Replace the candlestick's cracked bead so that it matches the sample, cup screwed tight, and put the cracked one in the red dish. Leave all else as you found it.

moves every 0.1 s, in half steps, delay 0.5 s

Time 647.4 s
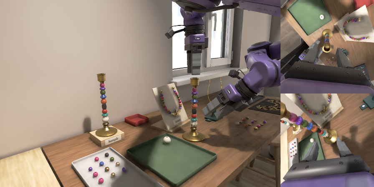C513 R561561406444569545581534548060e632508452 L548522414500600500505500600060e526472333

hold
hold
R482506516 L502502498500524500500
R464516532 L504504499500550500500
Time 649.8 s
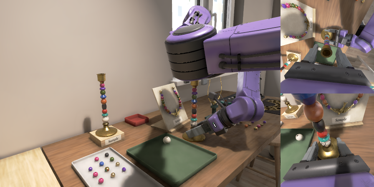C513 R547580416434555551561500579061e625509448 L549532414500600500563500423060e525504338

hold
L496502503
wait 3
L497502504500500500460
L497502506500492500460
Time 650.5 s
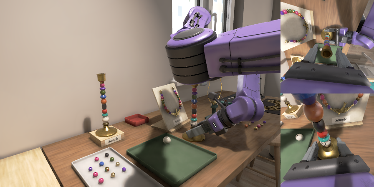C513 R547580416434556551561500579061e625509448 L549532414500600500560501420060e525505338

L497502506498454500460
L499502504500410500500e493466495
L499502504500374500500
R504518503497500496500 L499502504500360498500e489452489
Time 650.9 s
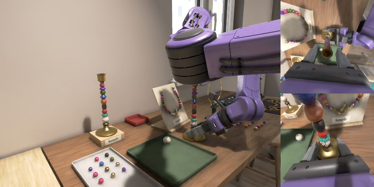C513 R547580416434556551561500579061e625509448 L549532414500600500560501420056e525505338

L497502504500356498500
L497502504500356500500e497450494
L497502504500356500500
L497502506498356500500e501448492
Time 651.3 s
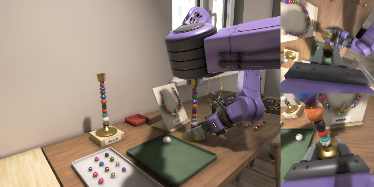C513 R547580415434555551562500579061e625509448 L549532414500600500581501441030e524503338

L497502506500356498500
L497502504500356500500e504452497
L497502504500356500500
L497502504500358500500
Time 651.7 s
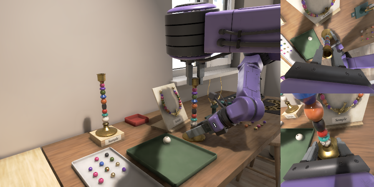C513 R547580415434555551561500579061e626509448 L549532414500600500596500528030e523492336

L497502504500358498500e511448495
L497502504500356498500
L497502504500356500500e514454498
L497502504500356500500
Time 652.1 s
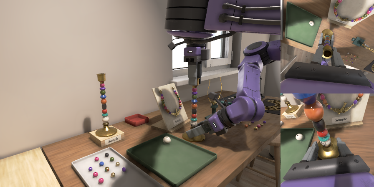C513 R547580415434556551561500579061e625509448 L549532414500600500544500590030e523483335

L497502504500356500500
L497502504500356500500e524450499
L497502504500356500500
L497502504500356500500e528454502
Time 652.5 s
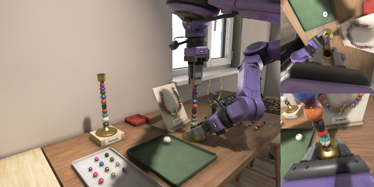C513 R547580415434556551561500579061e625509448 L549532414500600500474500597030e525476334

L497502504500356500500
L497502504500356500500
L497502504500358500500e540452505
L497502504500358500500
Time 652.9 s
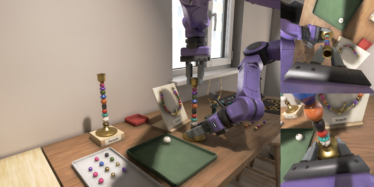C513 R547580415434556551561500579061e625509448 L549532414500600500411500546030e528468334

L497502504500356500500e542458505
L497502504500356500500
L497502504500356500500
L497502504500356500500e555462511
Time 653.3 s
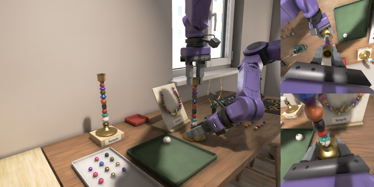C513 R547580415434556551561500579061e625509448 L549532414500600500410500457030e536457334

L497502504500356500500
L497502504500356500500
L497502504500358500500e563470514
L497500504500364500500
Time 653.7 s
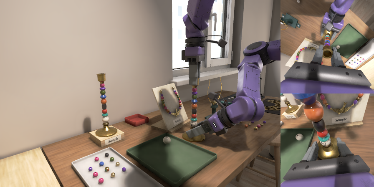C513 R547580415434556551561500579061e625509448 L549532414500600500461500408030e541452335

L497500506500402500500
hold
hold
hold
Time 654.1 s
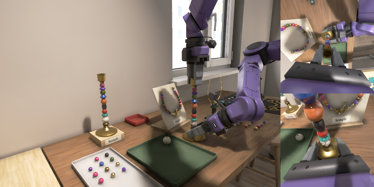C513 R547580415434556551561500579061e625509448 L549532414500600500541500409030e550445337

hold
L497502504500500500500
hold
hold
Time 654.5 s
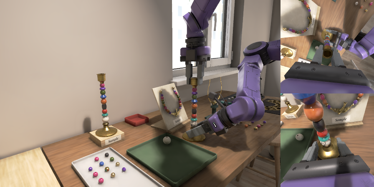C513 R547580415434556551561500579061e625509448 L549532414500600500582500443030e559442339

hold
L497502504500500500500
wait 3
L497502504500500500514
hold
hold
L498502502500530500500
L498502502500576500500
L497502504498616500500e449520489
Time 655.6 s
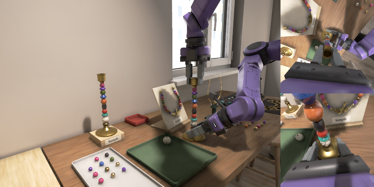C513 R547580416434556551561500579061e625509448 L549532414500600500582500443030e559442339

L496502503500636500500
L496502503500642500500e435532486
L498502502500644500500
L498502502500644500500e439540488
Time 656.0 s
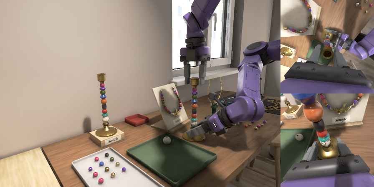C513 R547580416434556551561500579061e625509448 L549532414500600501578500437044e557442339

L498502502500644500500
L497502504500642500500e445546491
L497502504500642500500
L497502504500642500500e452550494
